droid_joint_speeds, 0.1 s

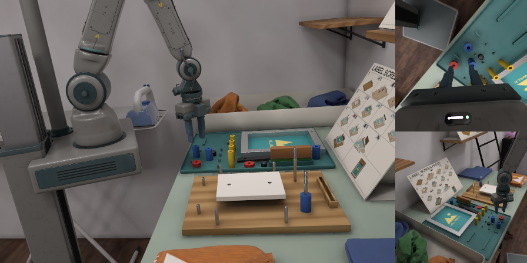R joints 9 19 2 143 -3 18 59, 362 -38 896, 1 0 -100, 90 44 0, 36. Torso joints 542. Base. Camera 148 -1045 1256, 20 93 -32, 96 -25 -10

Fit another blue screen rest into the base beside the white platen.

[-0.08, 0.10, 0.01, 0.07, 0.05, -0.15, 0.12, 0.67, 0.000, 0.000, 0.000, 0.00]
